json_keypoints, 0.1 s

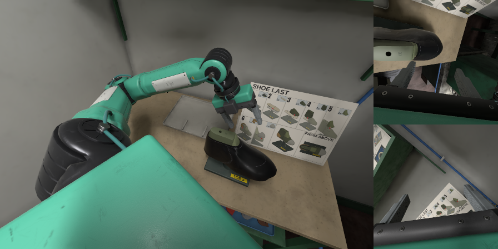R 607 -242 380, 91 40 7, 34 -67 -66, 110. L 475 183 309, 25 -50 -83, 36 -75 56, 80. Base. Head 47 49. Camera 107 58 693, 44 48 -76, 73 -68 0
{"right": {"points": [497.5, -290.5, 371.9, 584.8, -198.9, 423.2, 629.5, -285.9, 337.5]}, "left": {"points": [444.4, 242.6, 408.2, 492.9, 145.3, 336.9, 457.1, 220.2, 280.7]}, "base": [0.0, 0.0, 0.000], "head": [0.825, 0.856]}

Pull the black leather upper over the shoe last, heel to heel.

{"done": true}
